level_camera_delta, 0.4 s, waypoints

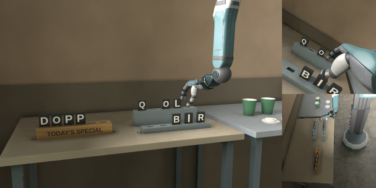R 211 216 1261, -36 89 29, -27 -39 88, 42, tips 15 18 124, 21 75 125, 4 76 125. Base. Camera 1153, 0 14 99, 100 0 0

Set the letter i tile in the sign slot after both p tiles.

R499500500500500500501t500500500i500500500m500500500 B484500500
